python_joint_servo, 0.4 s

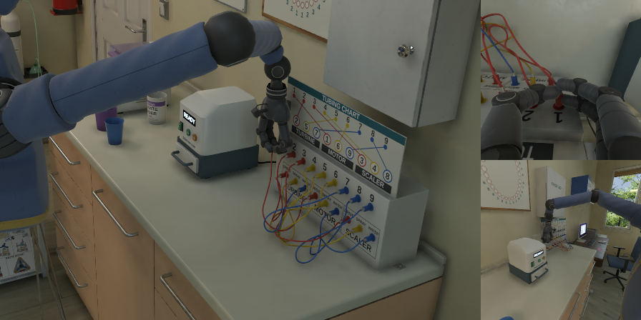R joints 117 21 -118 92 -71 22 57, 844 -80 1065, 5 1 -100, -20 98 0, 0, tips 0 -13 160, 15 2 160, -15 12 161. Torso joints 685. Base. Camera 79 -1747 1909, 33 84 -44, 94 -34 5
arm.servo_j([2.046, 0.373, -2.055, 1.599, -1.232, 0.385, 1.000])
arm.gripper.move(0.000)
arm.move_thumb(0.000, -0.013, 0.160)
arm.move_index(0.015, 0.002, 0.160)
arm.move_middle(-0.015, 0.012, 0.161)
torso.move(0.685)
base.move(0.000, 0.000, 0.000)

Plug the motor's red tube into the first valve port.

arm.servo_j([2.041, 0.360, -2.058, 1.569, -1.232, 0.390, 0.985])
arm.move_thumb(0.000, 0.002, 0.149)
arm.move_index(0.015, -0.009, 0.153)
arm.move_middle(-0.015, -0.002, 0.154)
